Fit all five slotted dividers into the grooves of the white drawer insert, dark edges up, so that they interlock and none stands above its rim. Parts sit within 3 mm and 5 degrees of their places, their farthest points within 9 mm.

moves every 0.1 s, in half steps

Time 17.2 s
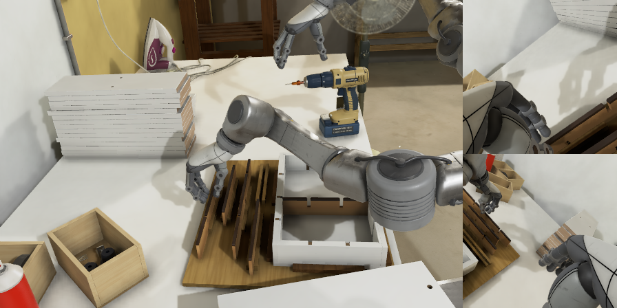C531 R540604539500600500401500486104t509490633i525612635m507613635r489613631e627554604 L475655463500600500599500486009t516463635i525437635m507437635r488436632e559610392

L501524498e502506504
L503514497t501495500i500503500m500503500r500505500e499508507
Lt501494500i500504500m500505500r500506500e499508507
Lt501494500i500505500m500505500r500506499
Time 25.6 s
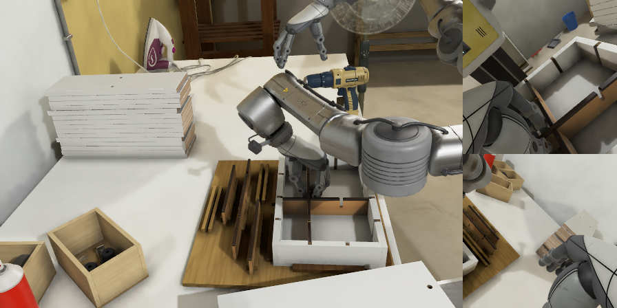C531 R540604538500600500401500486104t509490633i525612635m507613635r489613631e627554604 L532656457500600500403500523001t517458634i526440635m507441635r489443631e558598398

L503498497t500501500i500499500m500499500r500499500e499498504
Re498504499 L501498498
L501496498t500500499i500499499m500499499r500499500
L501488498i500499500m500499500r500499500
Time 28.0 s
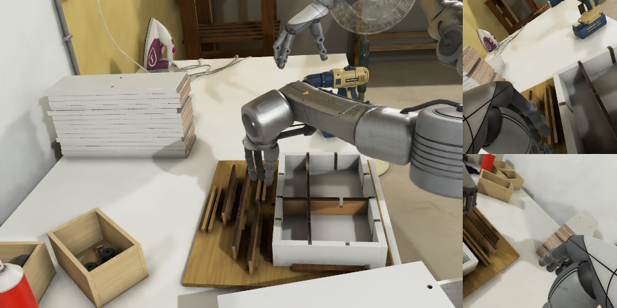C531 R540604538500600500401500486104t509490633i525612635m507613635r489613631e627554604 L507644459501600499524499403009t516462634i525437635m506436635r489436631e565578368

L469498503503416503500e512422514
L472498503505418504500e508432522
L473498501503418505500e502466520
L475502503505418507500
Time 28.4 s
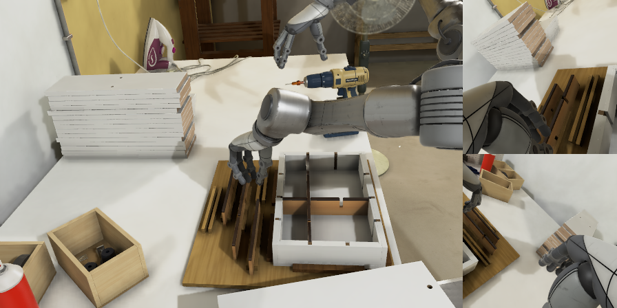C531 R540604539500600500401500486104t509490633i525612635m507613635r489613631e627554604 L501643459500600501573501432009t516462634i525437635m506436635r489436631e567566371

L472506503504420508500
L472510503504426508500
L478518502504436508500
L485526503501450508500e482532535
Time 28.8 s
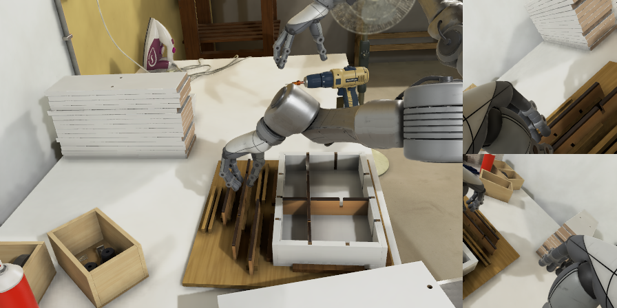C531 R540604539500600500401500486104t509490633i525612635m507613635r489613631e627554604 L495646460494600502597506475009t516462634i525437635m506436635r489436631e564572375

L492528501499466507500
L497520500499482504500
L501512498500492503500
L501506498
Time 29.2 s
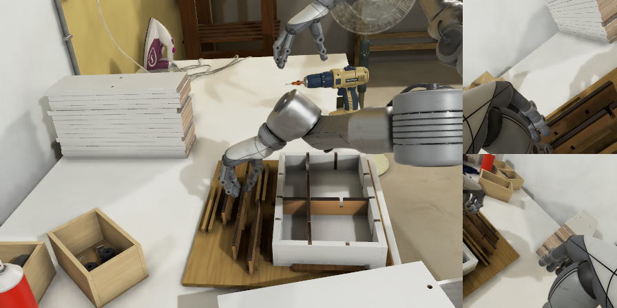C531 R540604538500600500401500486104t509490633i525612635m507613635r489613631e627554604 L494650460491600501599509487009t516462634i525437635m506436635r489436631e562576379

hold
hold
hold
L504504498
L504512498
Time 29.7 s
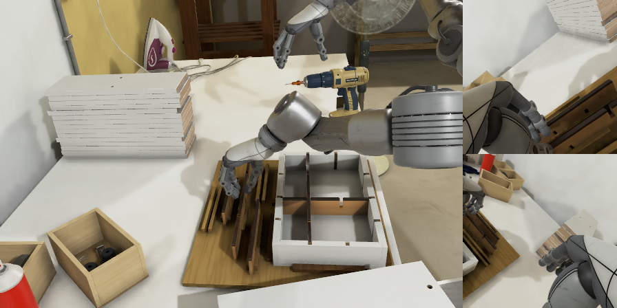C531 R540604539500600500401500486104t509490633i525612635m507613635r489613631e627554604 L494651460491600501599509487009t516462634i525437635m506436635r489436631e562576379

L503524497
L501532498
L501530498
L503520500t500498500i500502500m500501500r500502500
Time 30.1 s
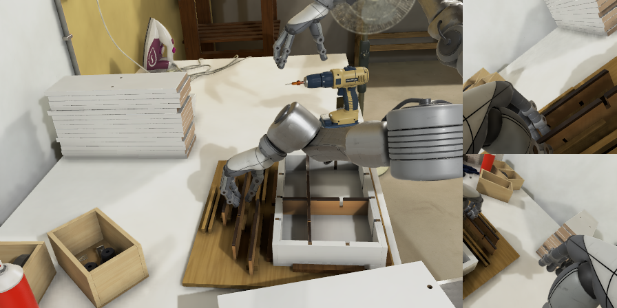C531 R540604538500600500401500486104t509490633i525612635m507613635r489613631e627554604 L493657460491600501599509487009t516462634i525437635m506436635r489436631e561581379

L503508497t501495500i500505500m500505500r500505500
Li500505500r500505500
Li500506500m500505500r500506500
Lt500496498i499502499m500500499r500501499
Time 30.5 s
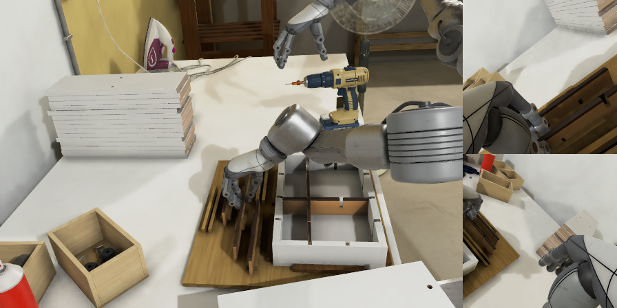C531 R540604538500600500401500486104t509490633i525612635m507613635r489613631e627554604 L494658460491600501599509487003t517460635i525441636m507441636r488441632e561582379

L503500500t501488496i499505498m500501499r500502499
Lt502482493i498507496m500503498r500503499
Lt502482493i498509496r500503499
L501496498t502483494m500505498
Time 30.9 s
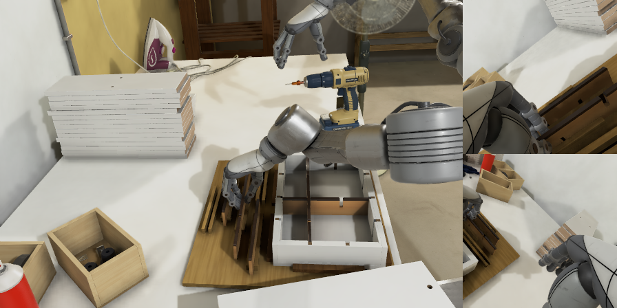C531 R540604538500600500401500486104t509490633i525612635m507613635r489613631e627554604 L494658460491600501599509487001t517458634i525441635m507440635r488441632e561582379

L501486498500500497500t502483494r500504498e500484510
L501472498499500492500t501483494m499504498
L501456498499500489500t501483494
L498446499499500489500t501483494r501503499
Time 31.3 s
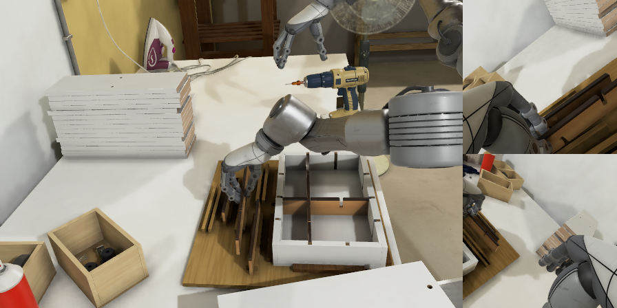C531 R540604539500600500401500486104t509490633i525612635m507613635r489613631e627554604 L494653460497600500599503486001t517458634i525440635m506441635r488442631e562577380

L500436497499500492500t501483494
L504434498t501483494r500501500e509452508
L508440499500506500500t501483494e510460500
L511452499500516500500t501483494r500502499
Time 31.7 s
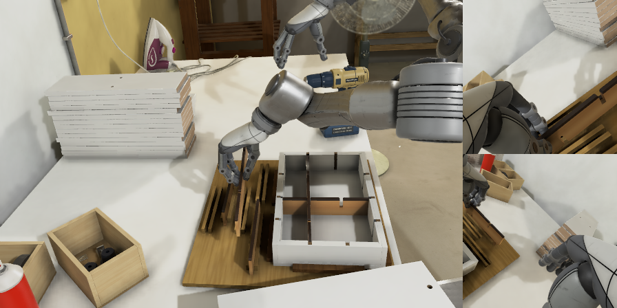C531 R540604539500600500401500486104t509490633i525612635m507613635r489613631e627554604 L494641460500600500599500483001t517458634i525440635m506441635r489442632e564568380

L519468495500532500500t501483494
L531482494500546500500t501483494
L542494493500564500500t501483494i499510496
L549496493500578500500t501483494e518494453
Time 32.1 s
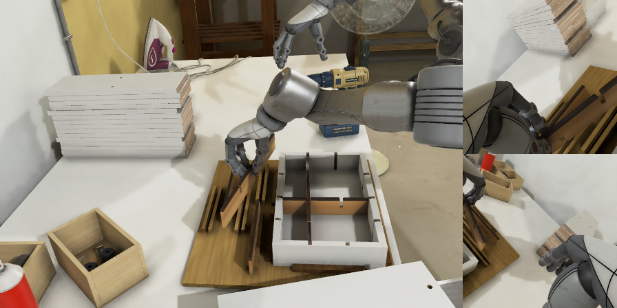C531 R540604538500600500401500486104t509490633i525612635m507613635r489613631e627554604 L500638460500600500586500449001t517458634i525440635m506441635r489442631e567566373

L553498491500586500500t501483494e516488464
L556498491501588498500t501483494e512498469
L555498493501588498500t501483494e504524473
L556498494501588498500t501483494
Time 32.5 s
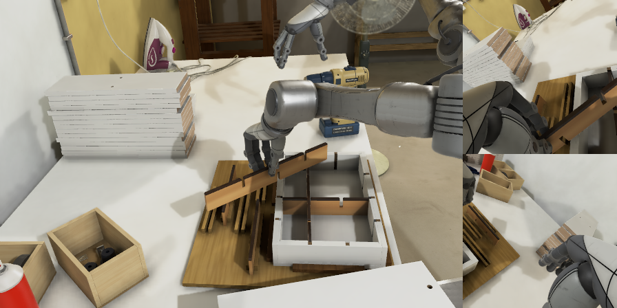C531 R540604539500600500401500486104t509490633i525612635m507613635r489613631e627554604 L511638458499600500542500409001t517458634i526441635m506441635r489442631e570566365

L556500494501590498500t501483494
L557498492500590497500t501483494
L557498492500590497500t501483494e482562513
L557498492500590497500t501483494e479546529
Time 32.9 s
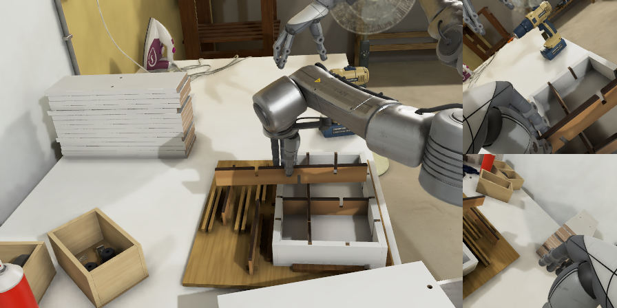C531 R540604538500600500401500486104t509490633i525612635m507613635r489613631e627554604 L522638457499600500481500402001t517458634i526440635m506441635r489442631e567578363

L556500494500590497500t501483494e479538539
L556500494500590497500t500483494e478532546
L556500494498590499500t500483494
L557498492498588499500t500483494
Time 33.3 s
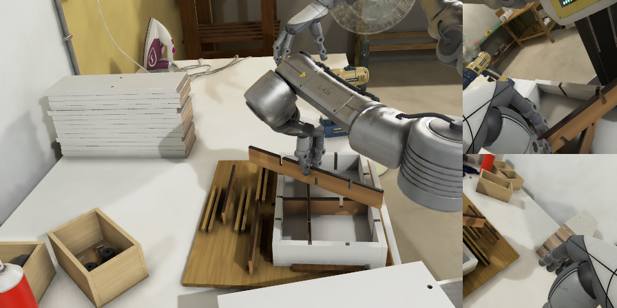C531 R540604538500600500401500486104t509490633i525612635m507613635r489613631e627554604 L533638456499600501427500432001t517458634i526441635m506441635r489442631e564584370

L557498492498588499500t500483494m500503499e480512556
L557500492497588497500t500483493e483508556
L555502493497586497500t500483493e487508551
L552506493498582499500t500483493e488508547
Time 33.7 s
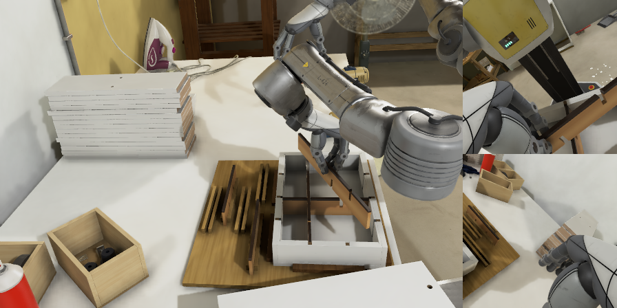C531 R540604539500600500401500486104t509490633i525612635m507613635r489613631e627554604 L544638455500600501401500486001t517458634i526440635m506440635r489441631e561586379

L543510494498570499500t500484493e493500538
L535512495497554500500t500484494e494482536
L522510498497534500500t500483494e497482526
L514506496498518499500t500483494e497492516
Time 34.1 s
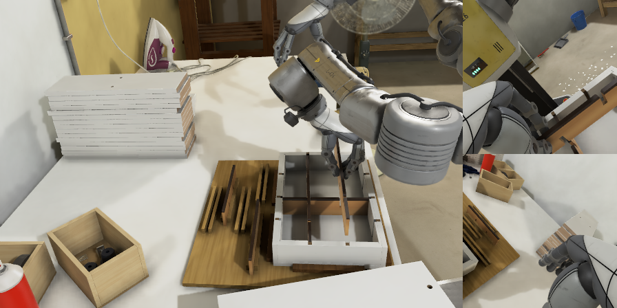C531 R540604539500600500401500486104t509490633i525612635m507613635r489613631e627555604 L549640454500600500402500519001t517458634i526441635m506441635r489441631e560583385

L507502498498508499500t500483494e499502507
Lt500483494
L503500500500500500500t500483494
Lt500483494
L503498497t500483494
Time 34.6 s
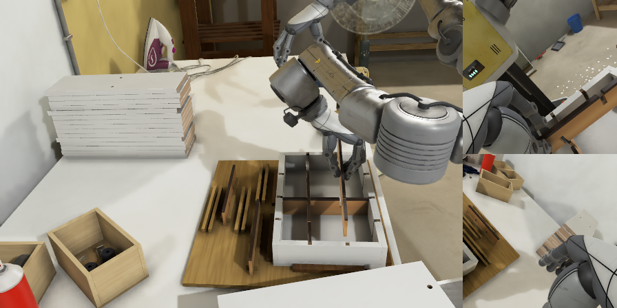C531 R540604539500600500401500486104t509490633i525612635m507613635r489613631e627554604 L550641454500600500402500521001t517458634i526441635m506440635r489441631e559584386

Lt500483494
L503498497500498500500t500483493
L503500497502496501500t500483493
L503502497502496501500t500483493
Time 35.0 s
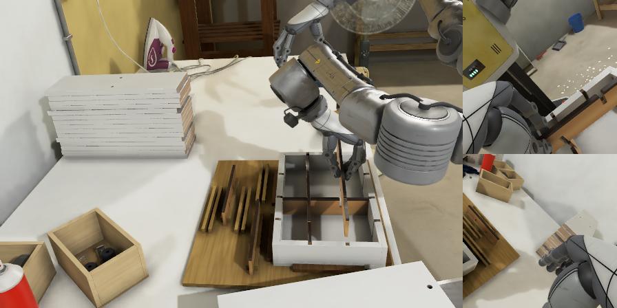C531 R540604539500600500401500486104t509490633i525612635m507613635r489613631e627554604 L550641454500600500402500520001t517458634i526441635m506440635r489441631e560584385

L501506496500496500500t500483494
L501510496t500483494
L501514498t500483494
L503514500t500483494
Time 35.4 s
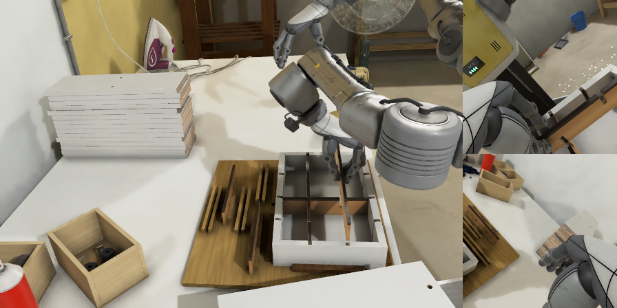C531 R540604539500600500401500486104t509490633i525612635m507613635r489613631e627554604 L549643454500600500402500518001t517458634i526441635m506440635r489441631e560585384

L503510500502500501500t500483494
L503506500t500483494
L503504500t500483494
L505506504t500483493
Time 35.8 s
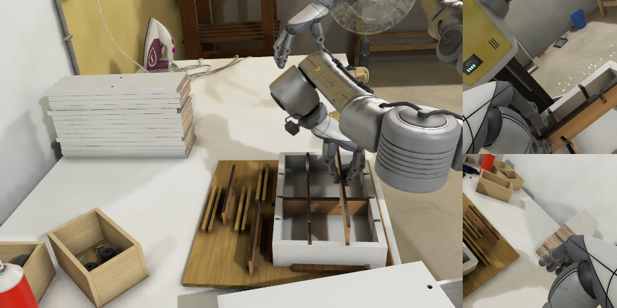C531 R540604538500600500401500486104t509490633i525612635m507613635r489613631e627554604 L550645454500600500402500518001t517458634i526441635m506440635r489441631e559586384

L502508504t500483493
L503510503t500484494
Lt500484494i497510496
Lt500484494
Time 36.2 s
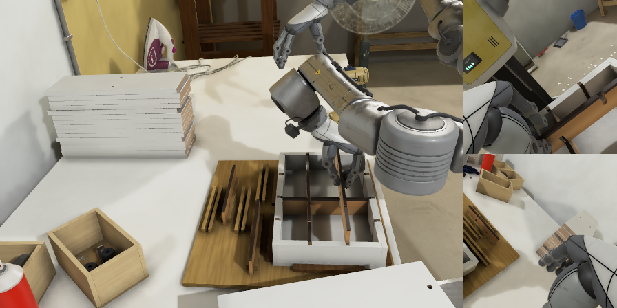C531 R540604538500600500401500486104t509490633i525612635m507613635r489613631e627554604 L550647454500600500402500518001t517458634i525440635m506440635r489441631e559588385

Lt500484494
L503500503t500484494
L502502501t500480492i498513495m500505498
L501504498t502469485i497519492m500508496r500504498
L501508496t503465482i497521490m500510495r500505498
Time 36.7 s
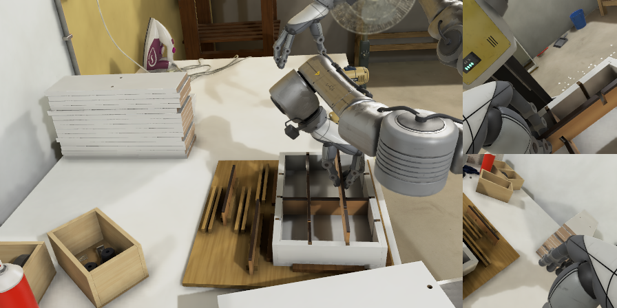C531 R540604538500600500401500486104t509490633i525612635m507613635r489613631e627554604 L549647454500600500402500518000t517457634i523441635m507441635r489442631e559588385

L503514497t503465482
L501520498t502465482i498521490m499509496
L503524500t502465482
L503526500t502465482e499514504
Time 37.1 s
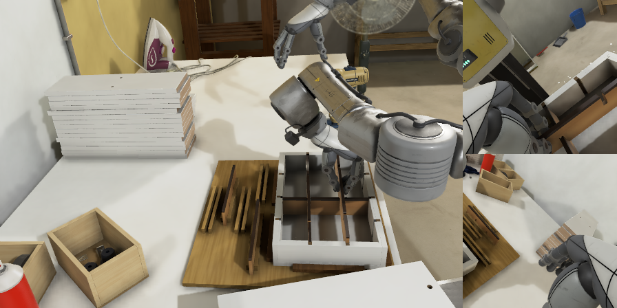C531 R540604539500600500401500486104t509490633i525612635m507613635r489613631e627554604 L550651454500600501402500518000t517457634i526441635m507441635r489442631e559590385

L501526498t502465482i495520491e499514504
L501524498t502465482e498514506
L501522498t502465482e499516504
L503518497t502465482i495520490e497514503
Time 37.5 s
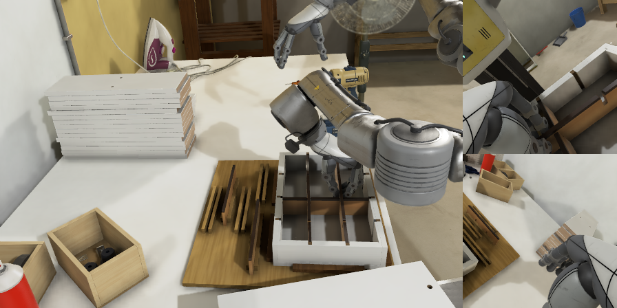C531 R540604539500600500401500486104t509490633i525612635m507613635r489613631e627554604 L549656454500600501402500518000t517457634i526441635m507441635r489442631e559593385

L503512497t502465482e497508503
Lt502465482
Lt502465482
Lt502465482
Lt501473488i497515493m500506497r500503499
L501502498t500490497i499505498m500502499r500501500
L501498498t500501500i501500500m500499500r500499500
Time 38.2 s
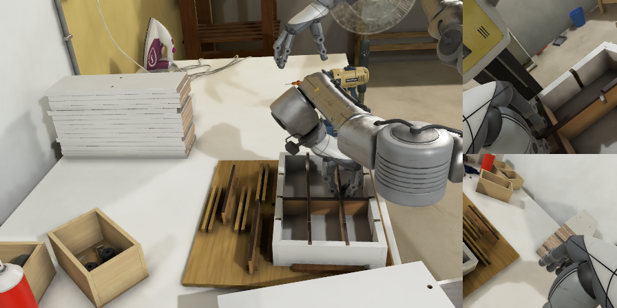C531 R540604539500600500401500486104t509490633i525612635m507613635r489613631e627554604 L549656454500600500402500518001t517458634i525441635m507441635r489441632e559593385

Li500499500
L503498497m500499500r500499500
L503492497t500500499i499500500r500499500
L503482497t500502500i500498500m500498500r500497500
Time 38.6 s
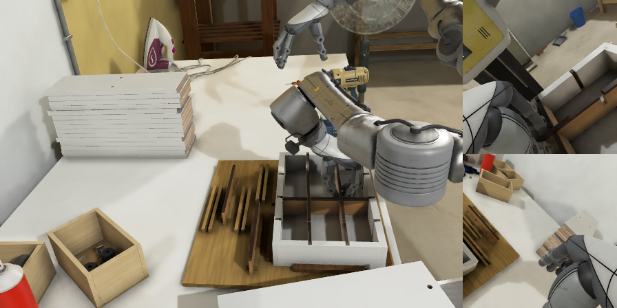C531 R540604539500600500401500486104t509490633i525612635m507613635r489613631e627554604 L549655454500600500402500518005t517460634i525439636m507439635r489440631e559593385

L503466500
L503452500500498500500t500501500
L500448497500494500500t500501500r500499500
L494454495500488500500r500499500
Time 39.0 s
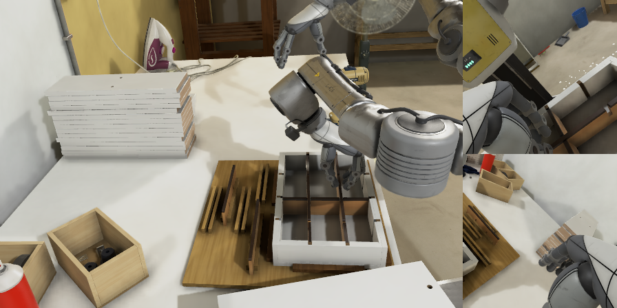C531 R540604539500600500401500486104t509490633i525612635m507613635r489613631e627554604 L549646454500600500401500516008t517462634i525437636m507438635r489437631e559588384

L488470493500476500500m500499500e503478490
L480484489500462500500
L471494485500444500500
L465498482500432500500
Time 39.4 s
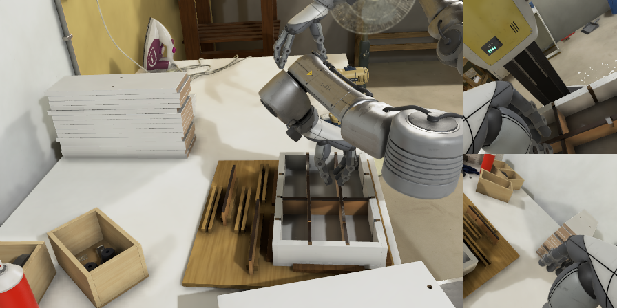C531 R540604539500600500401500486104t509490633i525612635m507613635r489613631e627554604 L544644452500600500401500485008t517462634i525437636m507437635r489437631e561585379

L459498480500422500500e514498447
L457498481500418500500e520488444
L457498481502416501500e522490441
L457498481502416501500e526490439
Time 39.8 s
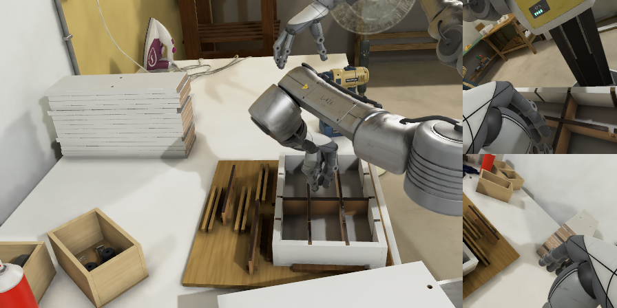C531 R540604538500600499401500486104t509490633i525612635m507613635r489613631e627554604 L535644449500600499426500433008t517462634i525437636m507437635r489437631e564584368

L457498481502416501500e528488440
L458498479502416501500e528480446
L458500479502416501500e529472451
L457498481502416501500
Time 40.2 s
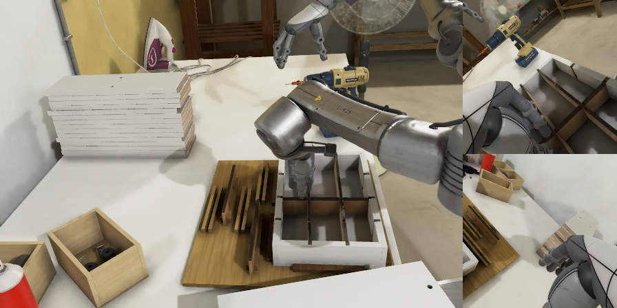C531 R540604538500600500401500486104t509490633i525612635m507613635r489613631e627555604 L526644445501600499476500403008t517462634i525437636m507437635r489437631e570579357

L457498481500418503500
L457500481500418503500
L457498481500416503500e522432495
L457498481500416503500
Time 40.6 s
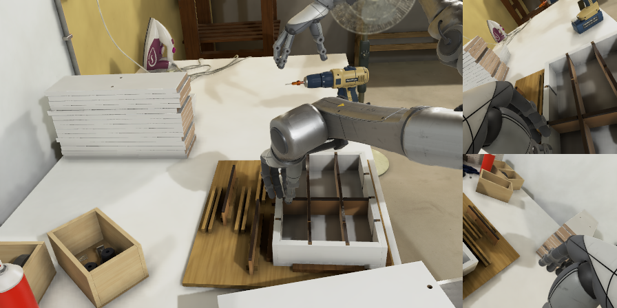C531 R540604538500600500401500486104t509490633i525612635m507613635r489613631e627554604 L516644441501600499534499406008t517462634i525437636m507437635r489437631e576569352

L461498481500418503500
L463498483500420503500
L461500481500420503500
L458502482500418503500
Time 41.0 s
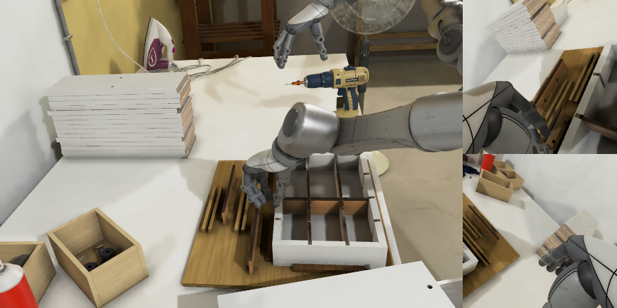C531 R540604539500600500401500486104t509490633i525612635m507613635r489613631e627554604 L507644437501600500579499439008t517462634i525437636m507437635r489437631e577560355

L460510483500424503500
L464518484500432503500
L473524489499448502500
L482528491499462502500
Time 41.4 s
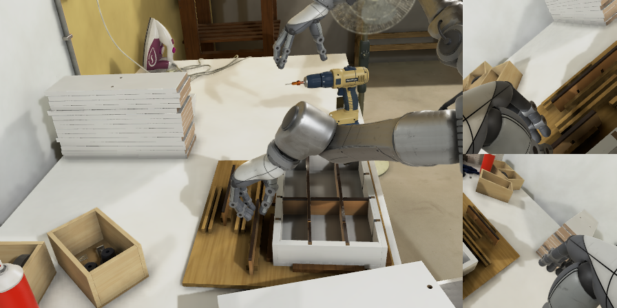C531 R540604538500600500401500486104t509490633i525612635m507613635r489613631e627554604 L500647435501600501598499478008t517462634i525437636m507437635r489437631e573567357

L491526495499476502500
L498518496499488502500
Le495502509
hold
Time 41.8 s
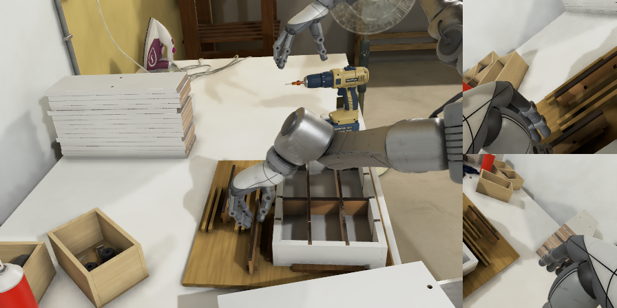C531 R540604538500600500401500486104t509490633i525612635m507613635r489613631e627554604 L499651434501600500599500487008t517462634i525437636m507437635r489437631e571570359

L501498498
hold
hold
L503504500
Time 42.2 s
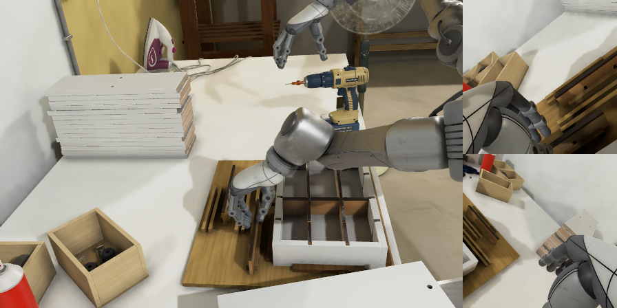C531 R540604538500600500401500486104t509490633i525612635m507613635r489613631e627554604 L499651434500600500599500486008t517462634i525437636m507437635r489437631e571570359

L503512500
L503524500
L501532498
L503530497
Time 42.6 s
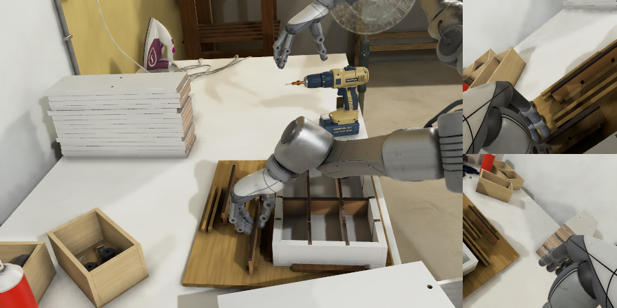C531 R540604538500600500401500486104t509490633i525612635m507613635r489613631e627554604 L499656434501600500599499486008t517462634i525437636m507437635r489437631e570573359

L501520498i500502500m500501500r500502500
L503510500t501496500i500505500m500504500r500505500
Li500506500m500505500r500505500
Li500506499m500505500r500506500
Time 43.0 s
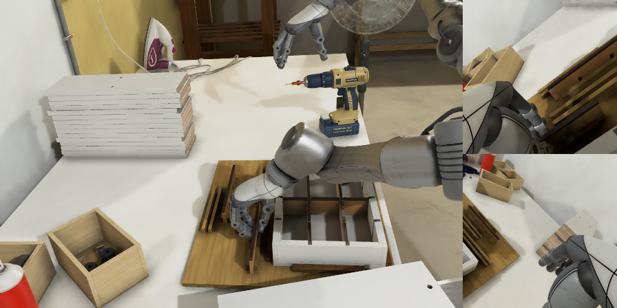C531 R540604538500600500401500486104t509490633i525612635m507613635r489613631e627554604 L499658434500600500599500486003t517461635i525441636m507440635r489441632e570575359

L503498497t500501500i500501499m500505500r500501500
Lt501493498i499504498m500501499r500502499
Lt502485495i498506497m499501498r500502499
Lt502480493i498509497m499502498r500503499
